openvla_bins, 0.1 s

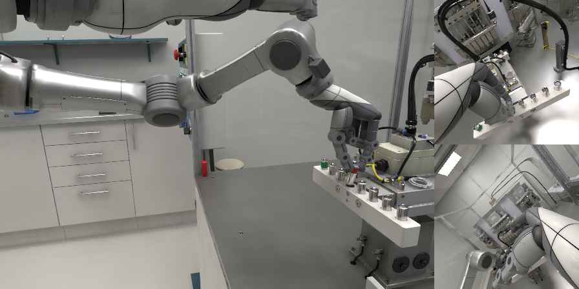R 13 -138 275, 28 -16 95, 95 -7 -29, 104, tips 9 -10 133, 25 112 135, 7 113 135, -11 113 131. L 243 35 528, 7 99 13, -98 9 -17, 1, tips 16 -37 133, 17 -61 135, 7 -48 68, -11 -46 60. Camera 439, -3 -96 -27

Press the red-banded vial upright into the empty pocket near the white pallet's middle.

128 128 128 128 128 128 255 128 128 128 128 128 128 128 128 128 128 128 128 128 130 128 128 128 128 1 128 128 128 128 128 128 128 128 128 128 128 128
